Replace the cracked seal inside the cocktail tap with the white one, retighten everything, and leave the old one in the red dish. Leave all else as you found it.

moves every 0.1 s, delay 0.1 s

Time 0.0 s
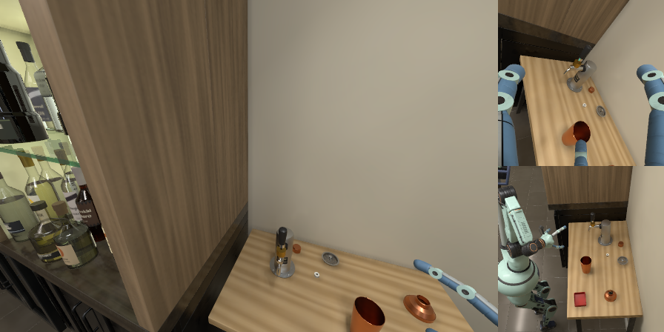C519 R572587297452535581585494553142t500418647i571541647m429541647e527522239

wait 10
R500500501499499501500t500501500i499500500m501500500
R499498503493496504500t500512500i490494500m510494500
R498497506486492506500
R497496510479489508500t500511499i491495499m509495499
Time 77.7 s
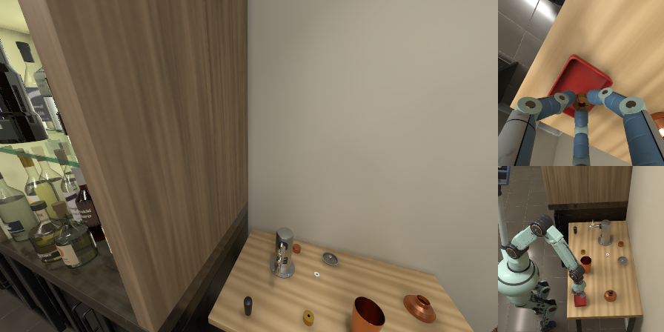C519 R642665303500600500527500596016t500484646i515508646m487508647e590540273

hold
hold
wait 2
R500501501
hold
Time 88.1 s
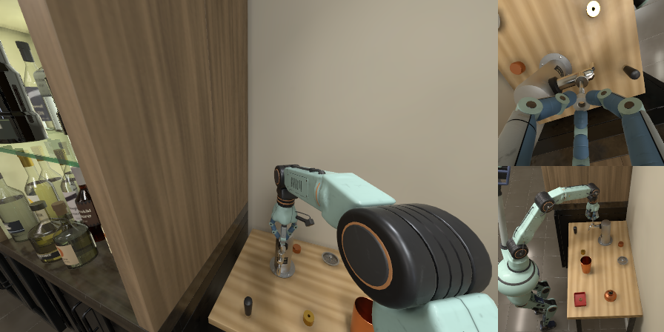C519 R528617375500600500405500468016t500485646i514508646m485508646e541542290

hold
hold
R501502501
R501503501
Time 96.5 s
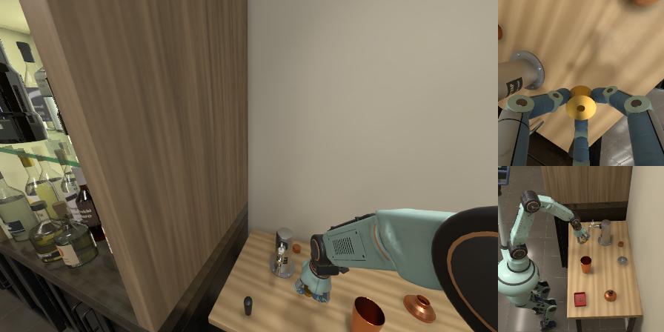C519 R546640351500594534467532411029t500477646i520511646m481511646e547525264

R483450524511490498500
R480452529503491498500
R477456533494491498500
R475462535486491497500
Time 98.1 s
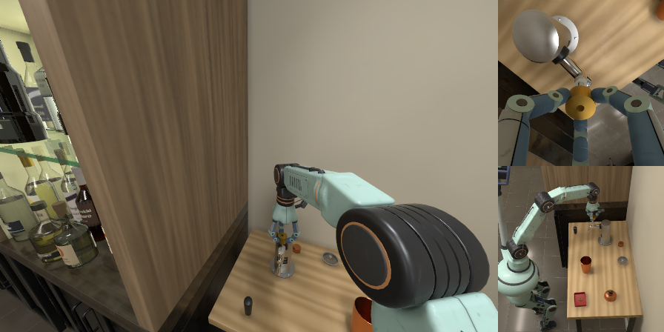C519 R528616375500600500494500400029t500477646i519511646m481510646e540542290

R500504500
R500504500
R500504500
R500505500
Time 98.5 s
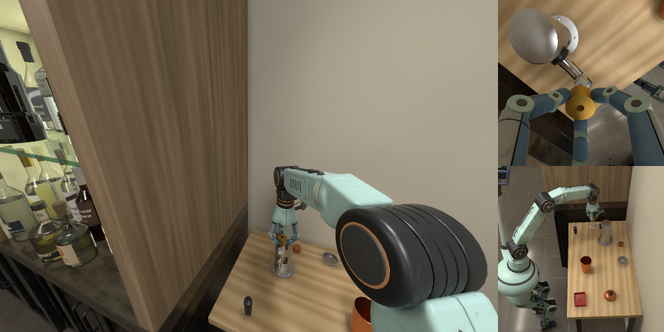C519 R528618376500600500494500400029t500477646i519511646m481510646e540542291

R500505500
Rm519489489
hold
hold
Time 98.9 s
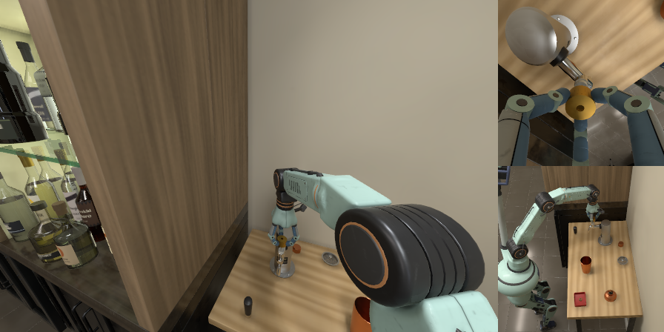C519 R528619376500600500494500400029t500477646i520511646m481511646e540542291

hold
R500507500
R500515499
R500519500
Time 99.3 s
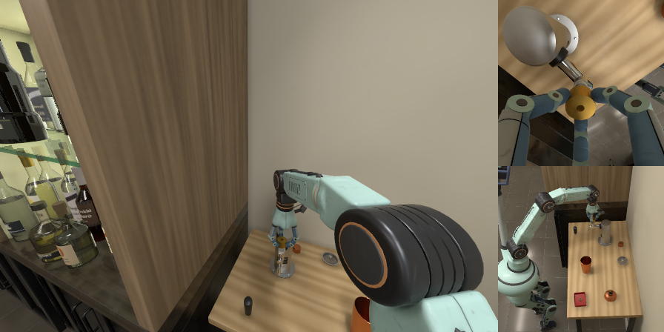C519 R528623375500600500494500400029t500477646i520511646m481511646e540543291

R500519500
R500517500
R500514499500501500500
R500507500500506500500
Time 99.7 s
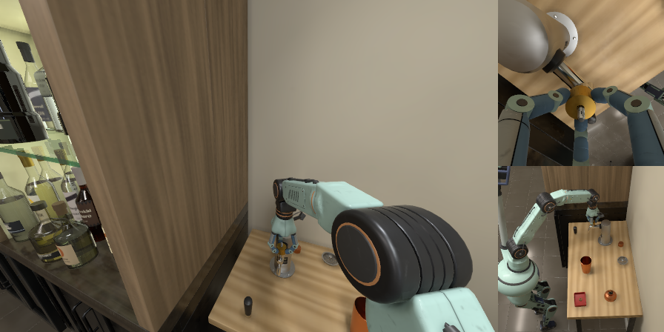C519 R528630375500600500493500400029t500477646i520511646m481511646e540544293

R500502500500515500500
R500502500500530500500
R500502500500544500500
R500502500500551500500
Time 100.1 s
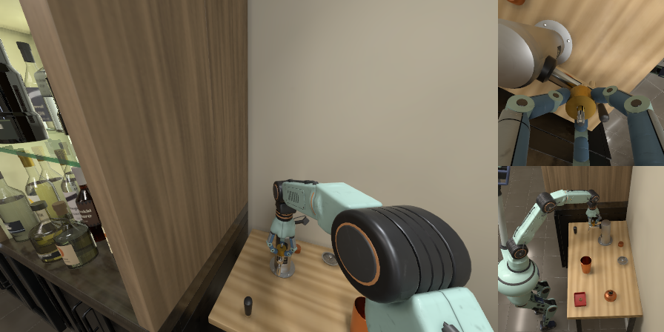C519 R528630375500600500453500412029t500477646i520511646m481511646e540544293

R500502500500552500500
R500502500499553500500
R500502500499554500500t500515493m518488490
R500502500500552500500
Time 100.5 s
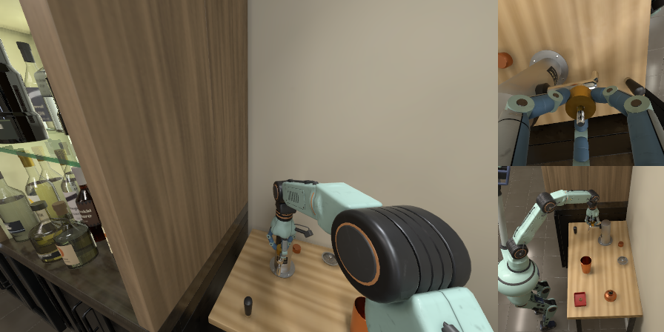C519 R528630376500600500404500471029t500477646i520511646m481511646e540544293

R500502500500553499500
R500502500499552500500
R500502499500553500500
R500502499500552500500
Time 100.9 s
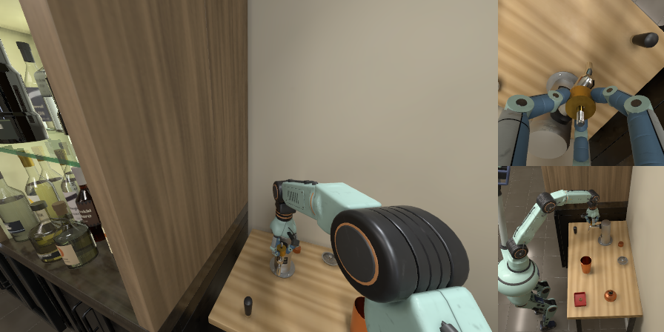C519 R528630376500600500412500547029t500477646i520511646m481511646e540544293

R500502499500553500500
R500502499500553500500
R500502499500554500500
R500502499499553500500
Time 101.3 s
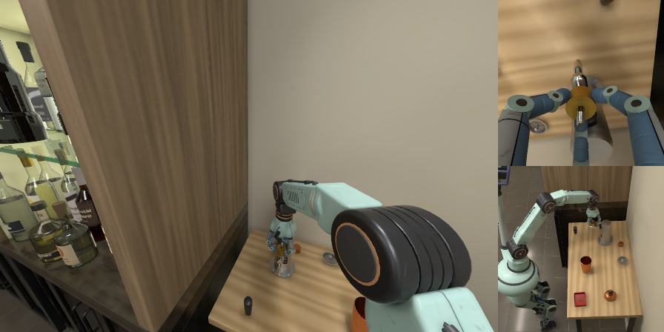C519 R528630376500600501471499596029t500477646i519511646m481511646e540544293

R499502499499552500500
R499502500500552500500
R499502499500553500500
R499502499500553500500
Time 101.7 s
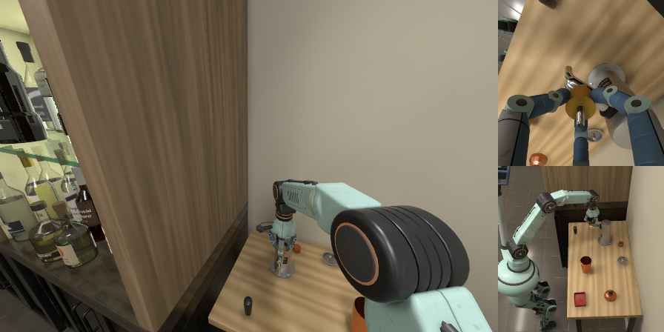C519 R528630376500600500547500588029t500477646i519511646m481511646e540544293

R499502500500553500500
R499502500500553500500
R499502500500552500500
R499502500500553500500
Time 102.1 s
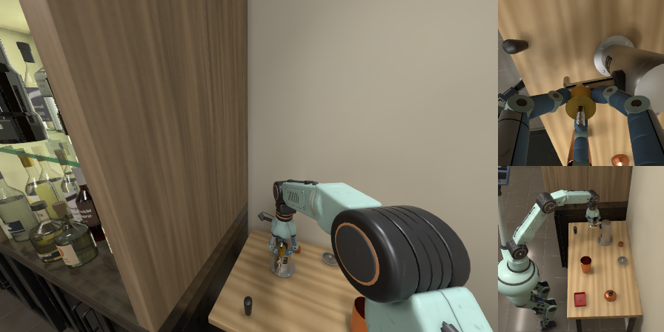C519 R528630376500600500596500529029t500477646i519511646m481511646e540544293

R499502500500553500500
R499502500500553500500
R499502500500553500500
R499502500500553500500
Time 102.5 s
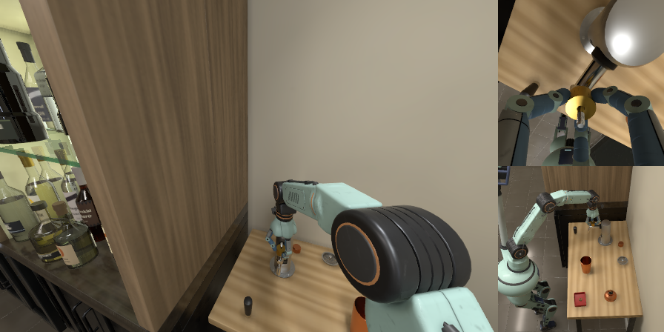C519 R528631375500600500588500453029t500477646i520511646m481511646e540544293

R499502500500551500500m518487490
R499502501499545500500
R500501501499535500500
R500501500500520500500
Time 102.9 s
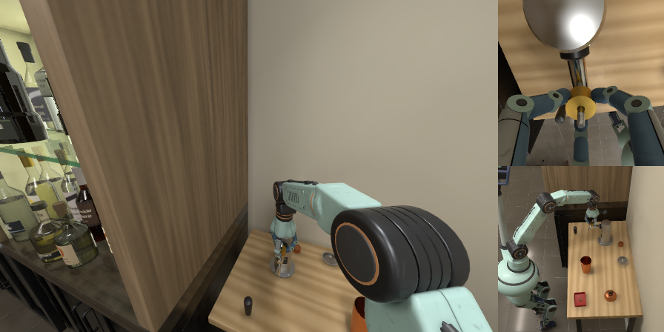C519 R528631376500600500541500409029t500477646i519511646m481511646e540544293

hold
hold
R500502501500495500500t500511496i485492493m514490493
R500502501500487500500t500504499i495497498m505497498
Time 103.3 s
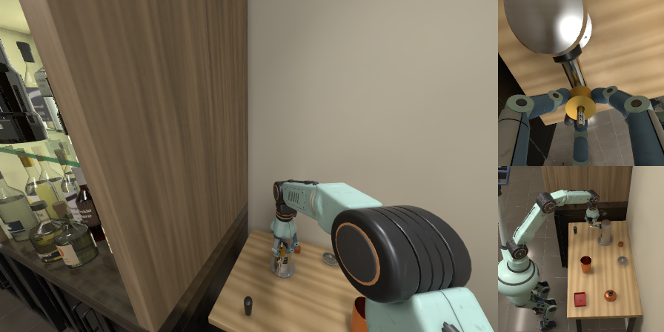C519 R528631375500600500538500408029t500477646i519512646m481511646e540544293

R500501500500470500500t500499500i501500500m500501500
R499502500500453500500t500497500i503501500m498502500
R499502500500446500500t500496500i504501500m497503500
R500501500500444500500
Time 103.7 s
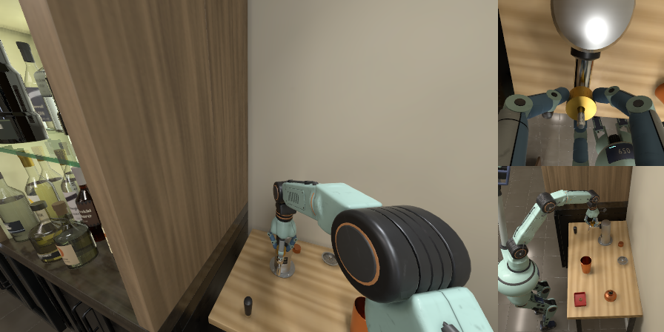C519 R528631375500600500584500446035t500474646i522514646m478512646e540544293

R500499500500445500500t500499500i502500500
R500499500500444500500t500499500i502501500m498501500
R500500501500444500500t500499500i502501500m498501500
R500500501500444500500
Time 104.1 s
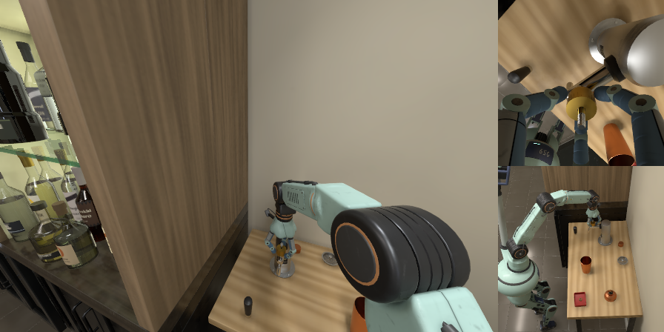C519 R528631376500600500596500527040t500472646i524514646m476514646e540544293

R500500500499446500500t500499500i501501500
R500500500499446500500
R500500500500445501500
R500500500500445501500
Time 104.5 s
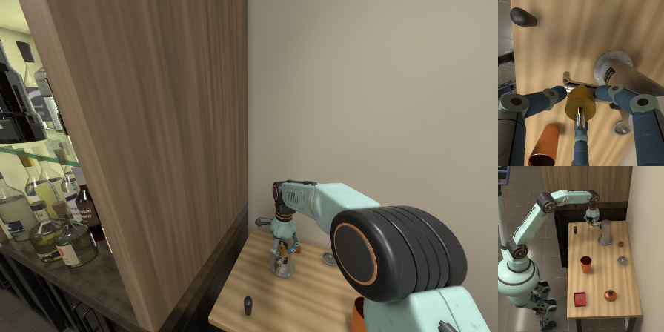C519 R528631376500600500546500589042t500471646i525515646m475515647e540544293

R500500500500444500500
R500500500500445500500
R500500500500444500500
R500500500500445500500
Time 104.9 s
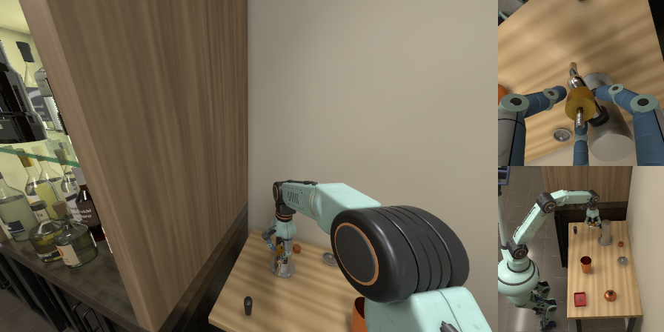C519 R528631376500600500464500593042t500471646i525515646m475515647e540544293

R500500500500445500500
R500500500499444500500
R500500500499445500500
R500500500500444500500
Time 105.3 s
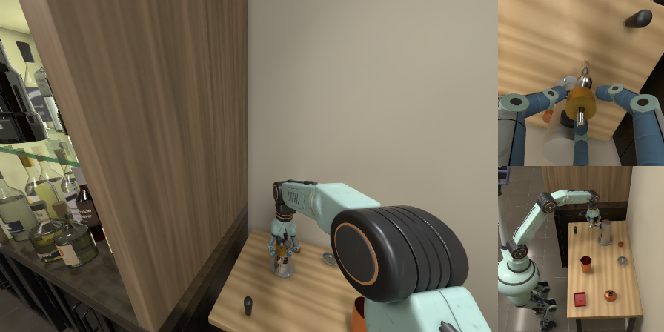C519 R528631376500600500407500537042t500471646i525515646m475515647e540544293

R500499500500445501500
R500499500500445501500
R500500500500444500500
R500500500500444500500m501500500
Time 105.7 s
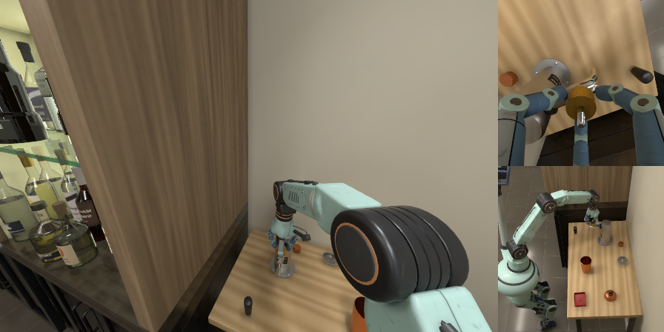C519 R528631376500600500410500456042t500471646i525515646m475515647e540544293

R500500500500445500500t500504499i494497498m506497498
R500500500500445500500t500504500i496498500m504498500
R500500500500449500500m504498500
R500500500500456500500t500503501i498498501m502498501
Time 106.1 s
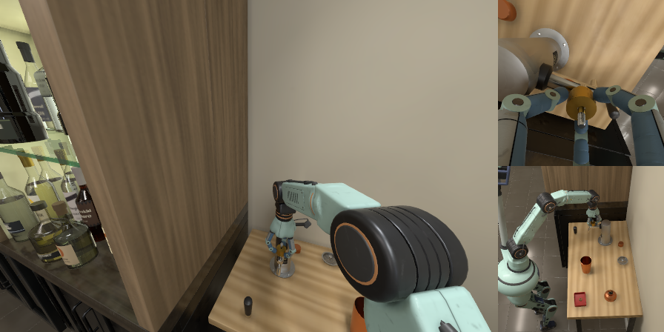C519 R528631376500600500470500405035t500475646i522513646m479513646e540544293

Rt500504501i497498501m503498501
R500500500500503500500t500504500i501500500m499500500
R500500500500529500500t500503499i496497498m505498498
R500501500500547500500t500508496i488493494m512493494
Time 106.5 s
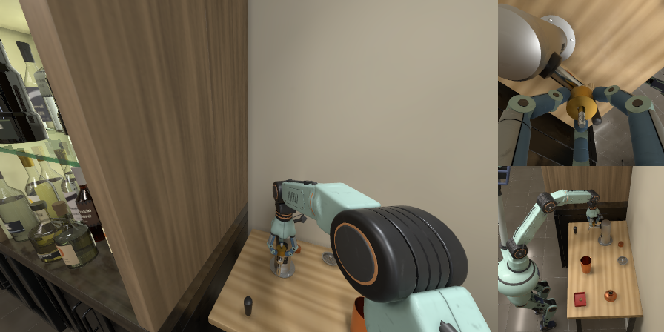C519 R528631376500600500470500405033t500476647i522512647m479512647e540544293

R501500500500554500500t500513493i480490490m519489490
R501500500500554500500t500515493i479490490m519489490
R500500500500555500500
R500499500500555500500t500513494
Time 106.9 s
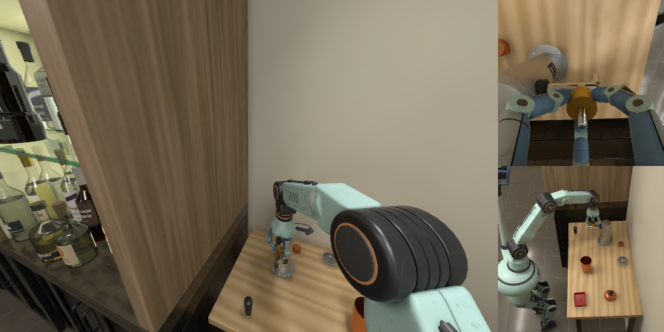C519 R528631376500600500410500456030t500478646i521512646m480511646e540544293

R500499500500556499500
R500500500500555499500
R500500500500555500500
R500499500500555500500
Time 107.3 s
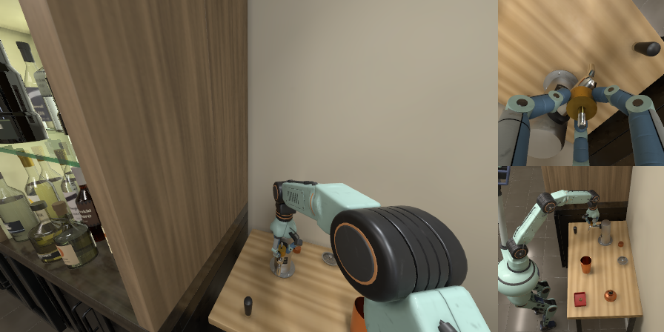C519 R528631376500600500407500538030t500477646i521512646m480511646e540544293

R499499500500555499500
R499500500500555499500
R499500500500555500500
R500499500500555500500
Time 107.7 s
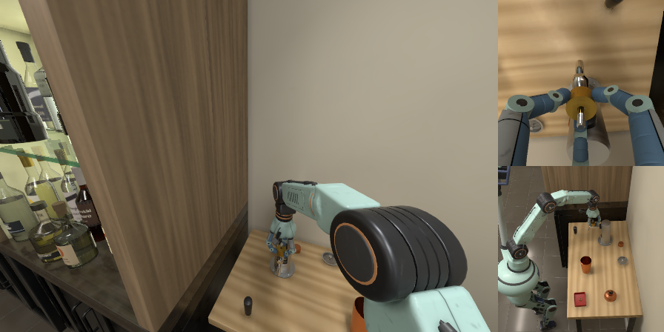C519 R528631376500600500466500594030t500477646i521511646m480510646e540544293

R500499500500555500500
R499500501500556499500
R499500501500556499500t500514494i480492491
R500499501501556500500
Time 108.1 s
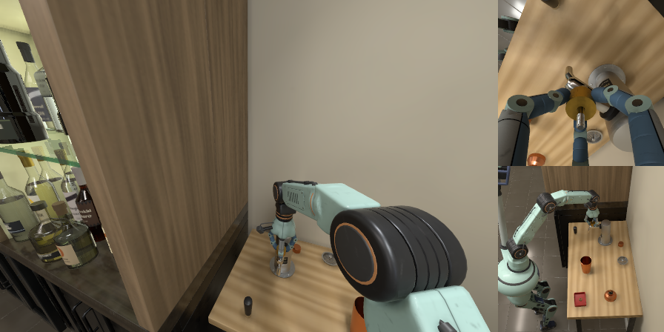C519 R528631376500600500546500589030t500477646i520511646m480510646e540545294

R500499501501555500500
R500500501500555500500
R500500501500555500500
R500499501500556499500
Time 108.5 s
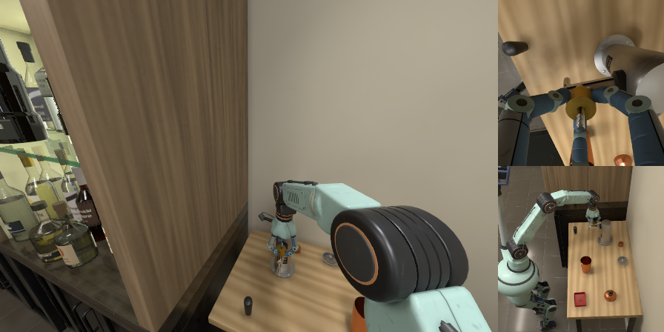C519 R528631376500600500597500526030t500477646i520512646m479510646e540544293

R500499501500556499500
R500500501500555500500m520492491
R500500501500556500500
R500499501500554500500
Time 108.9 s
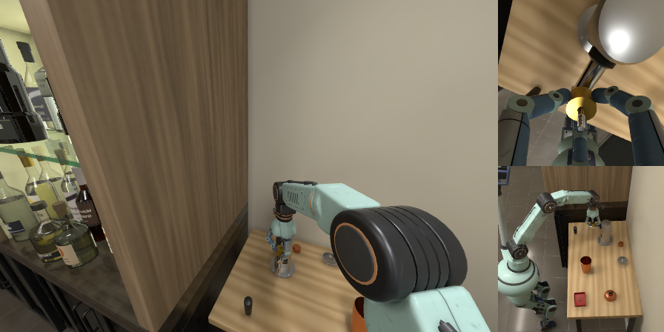C519 R528631376500600500583500445030t500477646i520512646m479511646e540544294

R500500500500551499500
R501500500500545499500
R501500500500527500500
hold
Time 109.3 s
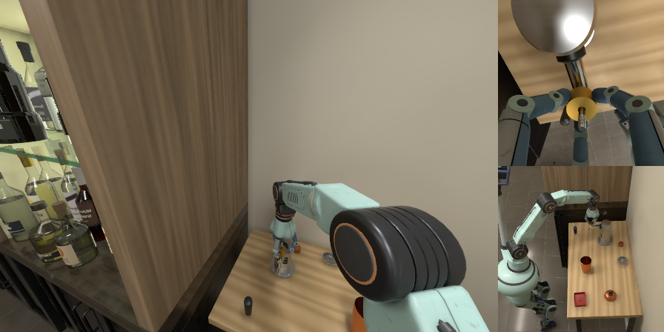C519 R528631376500600500536500407030t500478646i520512646m480511646e540544294

hold
hold
R500499500500495500500t500507498i490495496m511495496
R500499500500487500500t500499500i499500500m501500500
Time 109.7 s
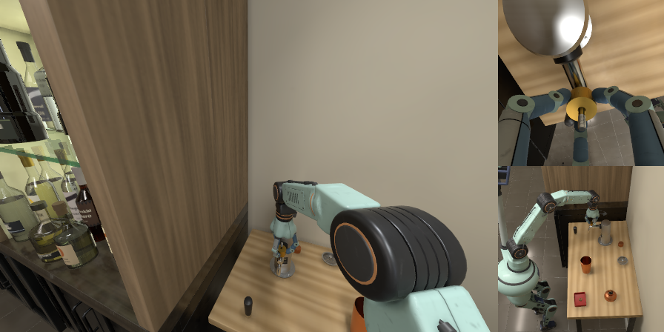C519 R528631376500600499538500408030t500477646i520513646m479511647e540544294

R500500500501470500500t500498500i502501500m498501500
R500500500501453500500t500496500i504501500m497503500
R500500500500446500500t500496500i504501500
R500500500499445500500t500497500m498502500
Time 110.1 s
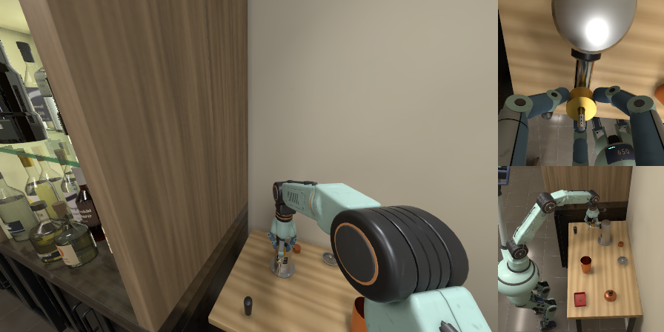C519 R528631376500600500584500446037t500474646i523514647m476513647e540544293

R500500500500445500500t500498500i502501500m498502500
R500500500500445501500
R500500500500444501500t500499500
R500500500500445500500t500499500i501500500
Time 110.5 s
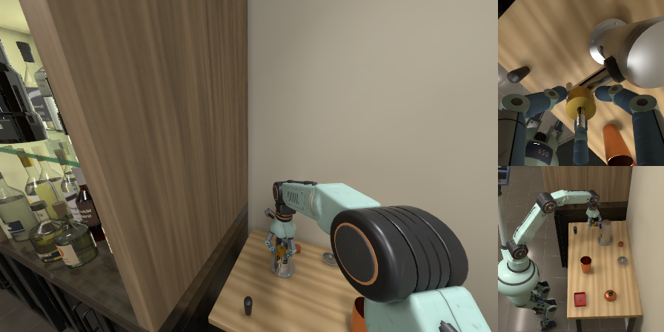C519 R528631376500600500597500526042t500472646i525515647m475515647e540544293

R500500500500444500500
R500500500500445500500
R500500500500446500500
R500500500499445500500
